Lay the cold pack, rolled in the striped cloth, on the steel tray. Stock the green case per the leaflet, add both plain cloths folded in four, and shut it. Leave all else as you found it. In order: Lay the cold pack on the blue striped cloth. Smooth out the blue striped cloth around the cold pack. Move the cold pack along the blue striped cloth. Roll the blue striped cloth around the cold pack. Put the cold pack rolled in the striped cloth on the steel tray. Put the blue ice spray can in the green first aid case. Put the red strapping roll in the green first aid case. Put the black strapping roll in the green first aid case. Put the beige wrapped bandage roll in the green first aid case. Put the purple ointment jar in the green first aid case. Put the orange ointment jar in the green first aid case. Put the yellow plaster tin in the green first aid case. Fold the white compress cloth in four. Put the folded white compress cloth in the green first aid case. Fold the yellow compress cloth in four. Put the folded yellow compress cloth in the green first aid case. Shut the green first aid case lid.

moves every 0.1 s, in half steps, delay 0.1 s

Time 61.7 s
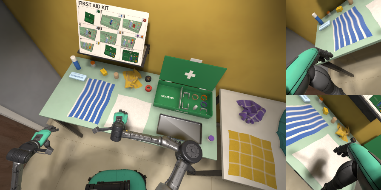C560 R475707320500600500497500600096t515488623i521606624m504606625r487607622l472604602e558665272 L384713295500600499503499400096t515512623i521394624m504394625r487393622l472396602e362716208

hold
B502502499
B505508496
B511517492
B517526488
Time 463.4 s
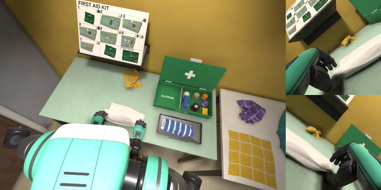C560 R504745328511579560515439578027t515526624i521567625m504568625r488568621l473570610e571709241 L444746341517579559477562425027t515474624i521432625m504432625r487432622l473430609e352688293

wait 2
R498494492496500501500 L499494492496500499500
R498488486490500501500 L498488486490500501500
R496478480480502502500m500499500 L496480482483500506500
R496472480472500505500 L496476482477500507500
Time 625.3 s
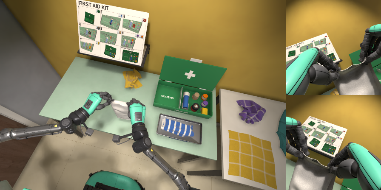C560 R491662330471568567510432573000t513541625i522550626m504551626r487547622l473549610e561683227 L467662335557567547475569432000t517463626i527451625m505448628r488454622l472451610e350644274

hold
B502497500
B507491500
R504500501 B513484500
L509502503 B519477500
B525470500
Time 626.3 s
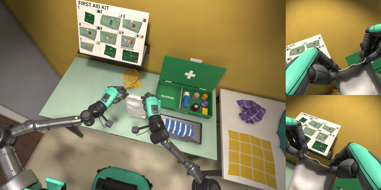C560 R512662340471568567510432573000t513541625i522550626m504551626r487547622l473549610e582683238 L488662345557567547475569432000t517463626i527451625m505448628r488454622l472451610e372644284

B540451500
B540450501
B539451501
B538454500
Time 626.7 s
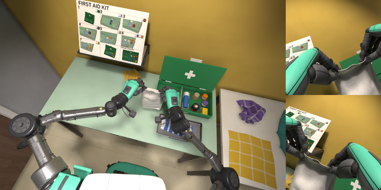C560 R539663353470568567510432573000t513541625i522550626m504551626r487547622l473549610e612683252 L515662358557567547475569431000t517463626i527451625m505448628r488454622l472451610e402644298

B536457500
B532461500
B527466500
B522472500
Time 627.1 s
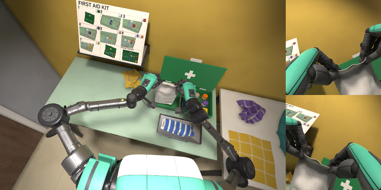C560 R561663363470568567510432573000t513541625i522550626m504551626r487547622l473549610e632683261 L536663368557567547475568431000t517463626i527451625m505448628r488454622l472451610e421644308

L494496496500500500500 B517479501
B511487501
B505494500
hold
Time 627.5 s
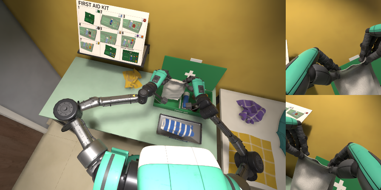C560 R570663367470568567510432573000t513541625i522550626m504551626r487547622l473549610e639683265 L545662373557568547475568431000t517463626i527451625m505448628r488454622l472451610e428644311

hold
hold
hold
hold
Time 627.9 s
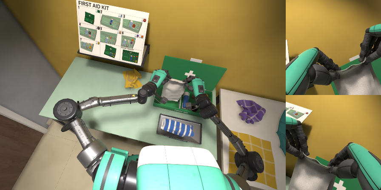C560 R569662367470568567510432573000t513541625i522550626m504551626r487547622l473549610e639683265 L544662372557567547475569431000t517463626i527451625m505448628r488454622l472451610e428644311

hold
hold
hold
hold
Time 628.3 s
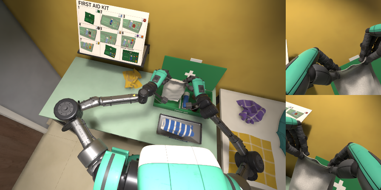C560 R569662367470568567510432573000t513541625i522550626m504551626r487547622l473549610e639683265 L544662372557567547475568431000t517463626i527451625m505448628r488454622l472451610e428644311

hold
hold
hold
hold
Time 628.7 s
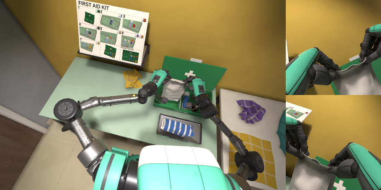C560 R569662367470568567510432573000t513541625i522550626m504551626r487547622l473549610e639683265 L544662372557567547475568431000t517463626i527451625m505448628r488454622l472451610e428644311

hold
hold
hold
hold
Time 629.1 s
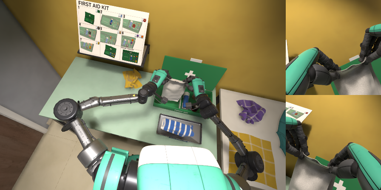C560 R569662367470568567510432573000t513541625i522550626m504551626r487547622l473549610e639683265 L544662372557567547475568431000t517463626i527451625m505448628r488454622l472451610e428644311

hold
hold
R497504499 L497504499
R497512497498500501500 L497512497498500501500
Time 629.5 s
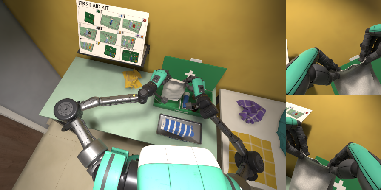C560 R569662367470568567510432573000t513541625i522550626m504551626r487547622l473549610e639683265 L544662372557567547475568431000t517463626i527451625m505448628r488454622l472451610e428644311

R494524496494500502500 L495524497494500502500
R492532496492500501500 L492532496492500502500
R491536497492500501500 L491536497492500501500
R493536498492500502500 L492538496492500501500
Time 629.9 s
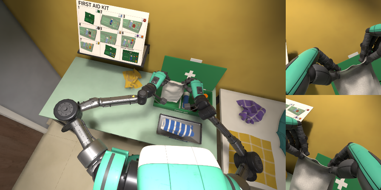C560 R568667366470570565510435575000t513541625i522550626m504551626r487547622l473549610e639685265 L543667372556570545475566429000t517463626i527451625m505448628r488454622l472451610e428645311

R495538497492500502500 L495538497492502502500
R497538499492500502500 L496538499492502502500
R498538501492500501500 L498540501492500502500e501502502
R500540500492500501500 L501540502490500503500
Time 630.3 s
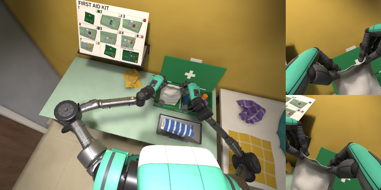C560 R567676366469573560511440579000t513541625i522550626m504551626r487547622l473549610e638688263 L542677371556573539473561425000t517463626i527451625m505448628r488454622l472451610e427648311

R501540502492500502500 L501538504490500503500
R501538504492500502500 L499538504492500501500
R502534506492500501500 L500536506492500501500
R503532510494500500500e500500500 L503532510494500502500
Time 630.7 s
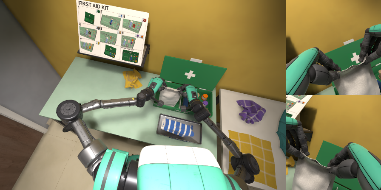C560 R567685366468576556512445582000t513541625i522550626m504551626r487547622l473549610e637690262 L542685372555576535473556422000t516463626i527451625m505448628r488454622l472451610e428650312

R505530515494500502500 L505530515494500502500
R507528523494500502500 L507528523494500502500
R509526529 L509526529
R511524532496500501500 L511526532496500501500
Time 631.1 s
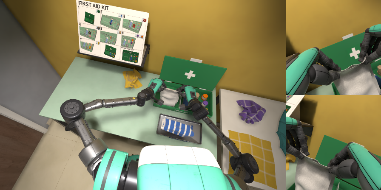C560 R568692370467578552512448585000t513541625i522551626m504551626r487547622l473549610e636691263 L543692375554578531472552419000t516464626i527452625m505448628r488454622l472451610e431652314

R511524534496500501500 L509524535496500501500
R511524532496500501500 L511524532494500502500e526500517
R510526530496500501500 L510526530e524500515
R509526529496500501500 L509524529498498501500
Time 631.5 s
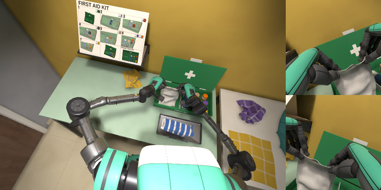C560 R570697377466580550513451586000t513541625i522551626m504551626r487547622l473549610e634691266 L546697383553580529471549418000t516464626i527452625m505448628r488454622l472451610e437652318

R509526527496500501500 L509526527496498501500
R509524527 L509524527
R511526526498502501500 L507528527498500501500
R509528527496502501500 L509528527498500501500
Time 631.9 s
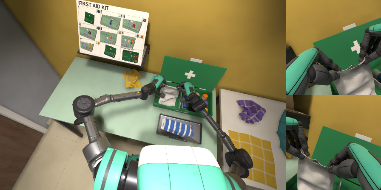C560 R572703383466581548513453587000t513541625i522551626m504551626r487547622l473549610e631692269 L547703388552581527471547416000t516464626i527452625m505448628r488454622l472451610e441655320

R509526527 L509526527496500501500
R511526526498500501500 L511526526
R511526526498500501500 L509526527497500499500
R511528528498500501500e490492516 L509526527497500499500
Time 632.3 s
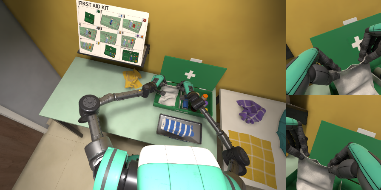C560 R574709389465581546514455588000t513541625i522551626m504551626r487547622l473549610e629692271 L550709394552582525471545415000t516464626i527452625m505448628r488454622l472451610e446658323

R509526527498500501500 L509526527498500501500
R509524527498500501500t503517494m501494497 L509526527
R509528527t503515494 L509528527498498501500
R509526529 L509526529
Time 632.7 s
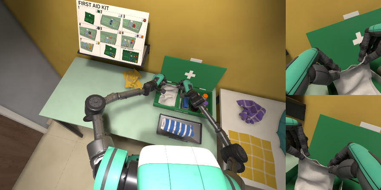C560 R576715395465582545513457589000t513541625i522551626m504551626r487547622l473549610e626691275 L551715400552582524471543415000t516464626i527452625m505448628r488454622l472451610e452661325

R509526529t503515495 L509526527
R509526527498500501500 L509526527500500500500
R511526526 L509524527
R511524526 L509524527
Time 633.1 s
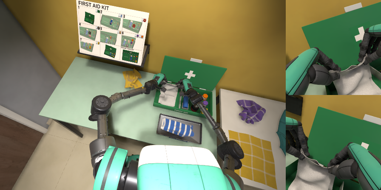C560 R578721401464582544513458590000t513540625i522550626m504551626r487547622l473549610e622690279 L553721406552582523471543414000t516464626i527452625m505448628r488454622l472451610e458665326

R508520518t503517494 L506518519
R504510511t503516495 L506512511
L502504506500500500500
L500500500
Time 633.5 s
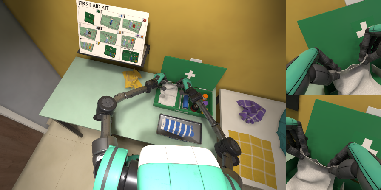C560 R579725404464582544513458590000t513541625i522550626m504551626r487547622l473549610e620690281 L555725410552582523471543414000t516464626i527452625m505448628r488454622l472451610e462667326

hold
R500500500
hold
hold
R501498496 L499498496
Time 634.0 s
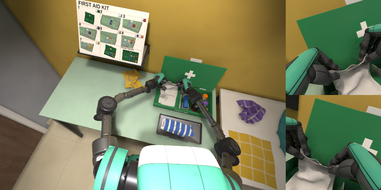C560 R579725404465582544514458590000t513541625i522551626m504551626r487547622l473549610e620690281 L555725410552582523471542414000t516464626i527452625m505448628r488454622l472451610e462667326

R498498488502500499500 L497498490502500499500
R497500478504500499500 L496500480504500499500e479506494
R495500472506502498500 L494500470504500499500e472510492
R494498468506502498500 L493498466504500499500
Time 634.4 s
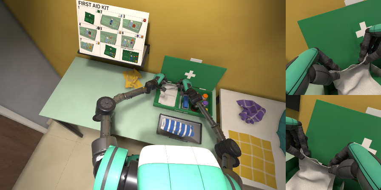C560 R579725401465582546513456589000t513541625i522551626m504551626r487547622l473549610e622693277 L554725407552582525471544415000t516464626i527452625m505448628r488454622l472451610e458668325

R493498466506500498500 L491500467506500498500
R493500466506500498500 L491502467508500499500
R493504466506500498500t503517494 L491504467506500498500
R494506468506500498500t503516494 L494504468506500498500
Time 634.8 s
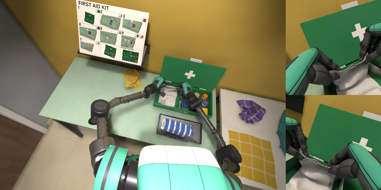C560 R577725395467580549513452587000t513541625i522551626m504551626r487547622l473549610e624698270 L553725400553580528471548417000t516464626i527452625m505448628r488454622l472451610e451673322

R494506468508500499500 L494504468508500498500
R494506468508498499500t503516495 L493506471508500498500
R494510468508498498500 L493510471508500498500e480520485
R494514470508500498500 L493514471508500498500
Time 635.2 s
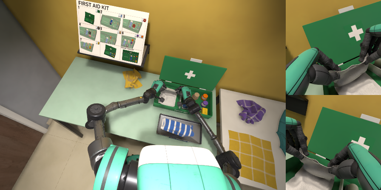C560 R576726388467578554512447584000t513541625i522550626m504551626r487547622l473549610e624704264 L551726394554578532473553420000t516464626i527452625m505448628r488454622l472451610e447678319

R495518472508500499500 L494518470508500498500
R493518473508500499500 L493520473508500498500
R495518472508500498500 L493520473508500499500
R495518472510500497500 L495520472510500499500
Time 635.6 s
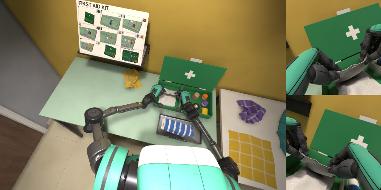C560 R575729383468575558512443581000t513541625i522551626m504551626r487547622l473549610e623708258 L550729388555575536473557422000t516464626i527452625m505448628r488454622l472451610e444683316

R496518474510500497500 L496518474510500497500
R496516480508500498500 L496514480508500498500
R496508489 L496508489
R499504496
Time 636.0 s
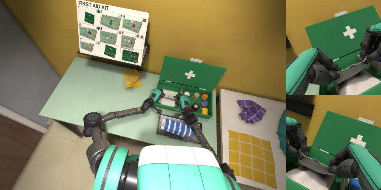C560 R574733377470572562510438577000t513541625i522551626m504551626r487547622l473549610e619714250 L549733383556572542474563426000t516464626i527452625m505448628r488454622l472451610e442689312

L499502498
R502500499
hold
hold
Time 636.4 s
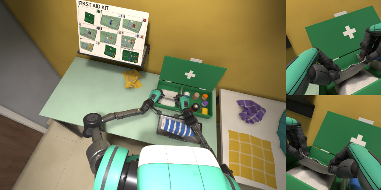C560 R574733377470572562510437577000t513541625i522551626m504551626r487547622l473549610e619714250 L549733382556572541474563426000t516464626i527452625m505448627r488454622l472451610e442689312

L500500500
R502500499 L502500499
R503500497503500501500 L504500499502500499500
R505500496 L505500496
R506502494 L506502494
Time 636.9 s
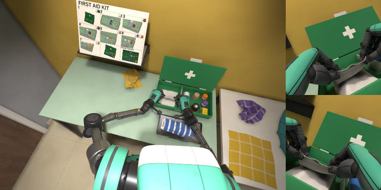C560 R574734377469571563511437577000t513541625i522551626m504551626r487547622l473549610e619715250 L550734382556571542474563427000t516464626i527452625m505448628r488454622l472451610e442689311

R508502493502500499500 L508502493502502499500
R508504491 L508504493
R506506492 L506506492502500499500
R504508492 L503508491
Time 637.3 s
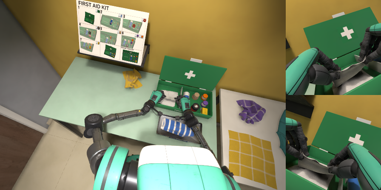C560 R576735375469571564511436576000t513541625i522551626m504551626r487547622l473549610e619715247 L551735381556571542474564428000t516464626i527452625m505448628r488454622l472451610e443691311

R501508491 L501508491
R499508492 L500508494
R498508494 L499506496e500498500
L499504496e499498503
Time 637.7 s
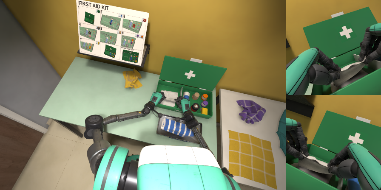C560 R576736374469571564511436576000t513541625i522551626m504551626r487547622l473549610e619716246 L552736379557571543474564428000t516464626i527452625m505448628r488454622l472451610e444692310

Le498498501
R502500499 L499502498
hold
hold
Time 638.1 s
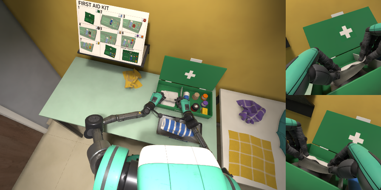C560 R576737374469571564511436576000t513541625i522551626m504551626r487547622l473549610e619716246 L551737379557571543474564428000t516464626i527452625m505448628r488454622l472451610e443692311

R499498498 L499498498
Rt503511496i499494498m500498498r500503500l499503500 L499496498t501473489i493509496m499508495r499497500l500498500
R499496496t503499498i500507501m500506499r500507500l498509501 L499496498t500490495i495499499m499497497r499486502l499489501
R499496496t502488499i499514500m500513499r499517500l499515500 L499496498t499507498i497486500m499489499r499483501l499483501
R501496496t502485499i499516499m500511499r500518500l500515500 L497496499t500511499i500483501m500485499r500483499l500482500
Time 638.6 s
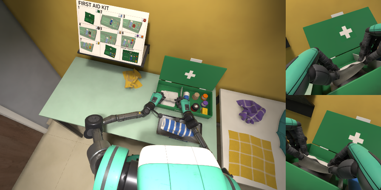C560 R576736373469571564511436576000t514540625i521553626m504554625r487552622l471555610e619716245 L551736379557571543474564428000t514463625i522450625m504446626r487446623l471445610e443692311

R499496498t501486500i500514498m500511500e504498499 L499496496t501514500i499481500m500487500r501490499l501489499
R499496498t500493500i500507499l501507499e504498499 L499496496t500508500i499489499r501494499
R499496498t500498500l501504499e504498499 L499496498t500502500i499497499l501498499
R499496496r500501500e501500497 L499496498
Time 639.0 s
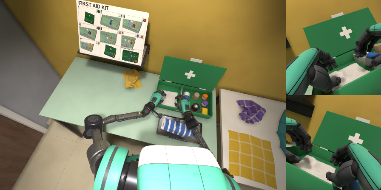C560 R576735373470571564511436576027t515526624i521568625m504567625r487568622l472568609e620716245 L551736378557571543474564428028t515475624i521431625m504432625r488432622l472430609e443691310

R497496497e501500497 L499496498
Re502500499
R500498500
hold
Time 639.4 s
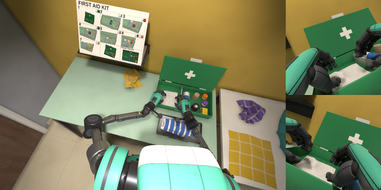C560 R576735372469571564511436576027t515525624i521568625m504568625r487568622l473570609e620716245 L551735378556571543474564428027t515475624i521432625m504432625r488432622l473430609e442691311

hold
R501496496 L499496496
R502490493 L494490494
R504482488498500501500 L491482490498500501500
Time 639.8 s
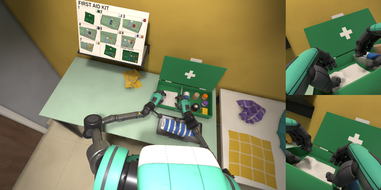C560 R576734372469571564511436576027t515525624i521568625m504568625r487568622l473570609e620716245 L551735378557571543474564428027t515474624i521432625m504432625r488432622l473430609e442691310

R507476483496500501500 L487474487496500501500
R505472482496500501500 L489472485494500502500
R500472481496500501500 L491470484494500502500
R498472482494500502500 L492470484494500500500
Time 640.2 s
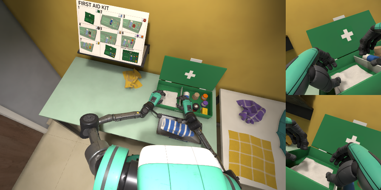C560 R577729368469572562511438578027t515525624i521568625m504568625r487568622l473570609e625713243 L548729374556573540474561426027t515474624i521432625m504432625r488432622l473430609e437686310

R497470484494500502500e528476501 L494470483494500500500e487472504
R497470484494500500500e528474503 L496470482494500502500
R497470484492500501500e524478503 L496468482494500502500
R494470483492500502500e520480502 L496470482492502502500
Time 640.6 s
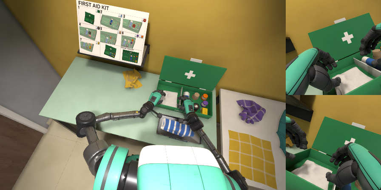C560 R576723365469574559512441580027t515525624i521568625m504568625r487568622l473570609e630709243 L547723371555574538474558423027t515474624i521432625m504432625r488432622l473430609e435682311

R494468483494500502500e520482502 L497470484492502502500
R496476487496498501500e513486502 L496476489
R498486492496498501500 L498486492498500501500
R501492497
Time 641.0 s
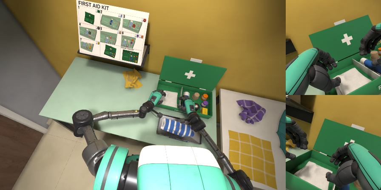C560 R575718362467576556512445583027t515525624i521568625m504568625r487568622l473570609e634705243 L546718368555577534472555421027t515474624i521432625m504432625r488432622l473430609e432677311

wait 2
L500498500
Li500499500
Lt515495500i500488501m500495502r500499500
Lt540475492i502464498m500476504r499488502l499496500
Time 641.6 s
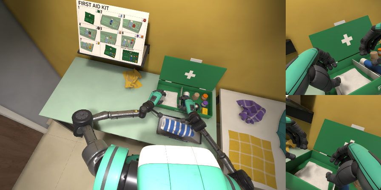C560 R575717361467576555512445583027t515525624i521568625m504568625r487568622l473570609e634705243 L546717368555577534472555421027t515474624i521432625m504432625r488432622l473430609e432677311

Lt550456477i504441485m500443496r498467501l494480498
Lt536442461i505443475m500430482r496441488l490464490
Lt503442455i504463476m501442473r496443480l490458480
Lt490462469i502482484l494468479
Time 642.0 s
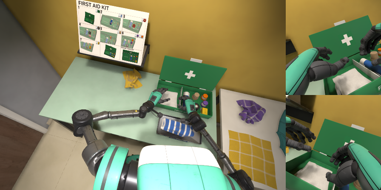C560 R575717362467576555512445583027t515525624i521568625m504568625r487568622l473570609e634705243 L546717368555577534472555421042t571425596i525369609m504366619r485385619l465402604e432677311

Lt491484487i500495496m500493493r499486489l499489492
Lt496499501i496511511m500508507r500495495l500498498
Lt497515510i491540526m499545522r501520512l500509508
Lt488529513i491571527m500589505r504571512l505541514
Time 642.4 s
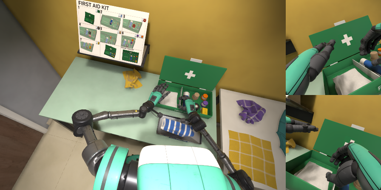C560 R575717362467576555512445583027t515525624i521568625m504568625r487568622l473570609e634705243 L546717368555577534472555421027t560399576i526361602m504352607r483361603l462382591e432677311

Lt476541507i496578513m502593467r507595478l513573494
Lt468541497i499552502m503559449r506573451l514568466
Lt476530493i500523497m502519462r504530456l506537457
Lt486517495i500507498l504508473
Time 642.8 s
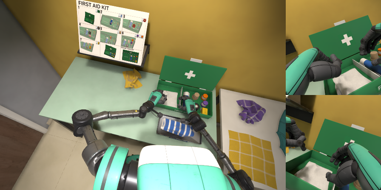C560 R575717362467576555512445583027t515525624i521568625m504568625r487568622l473570609e634705243 L546717368555577534472555421000t536438587i517443627m506454588r489456589l472454588e432677311

Lt494506496i500505498r500501493l504500493
Lt497503498r500499495l501500497
R501498497501500497500 L493500504499498503500
R504498492501502497500 L485500511500498506500t499501499i500503499
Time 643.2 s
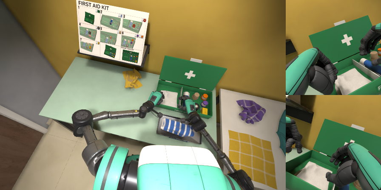C560 R575717361467576555512445583027t515525624i521568625m504568625r487568622l473570609e634705243 L546717368554577534472555421000t522455581i517452624m506457575r490460567l477462561e432677311

R510496484501502496500 L473498521500496513500
R512494479500502494500 L462500531502496518500
R513492477502502493500 L457500537502496520500i500501500
R515494474502502493500 L457502537501496521500
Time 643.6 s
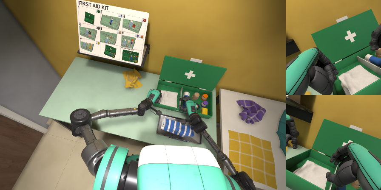C560 R578716358471577557511444582027t515525624i521568625m504568625r487568622l473570609e636704239 L539718373545582536469552421000t521456580i518454623m506457575r490459566l477462560e430672311

R515494474502502493500 L457502537501494521500i500499501
R515496476502502493500 L460502538501494521500i500498501e497474505
R513496477502502493500 L462504538501494521500e500474506
R513494477501502491500 L462504540502494520500e502478506
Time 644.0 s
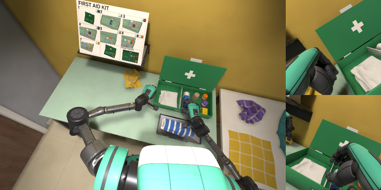C560 R581716353476578558510442581027t515525624i521568625m504568625r487568622l473570609e638701234 L530719382531587538465548420000t521456580i518453624m506457575r490459566l477462560e430667312

R513494477501502491500 L462506540502494518500
R513494477502502493500 L462506540499494515500
R515494476502502493500 L464508543499492509500
R515494476502502493500 L462510546497490503500
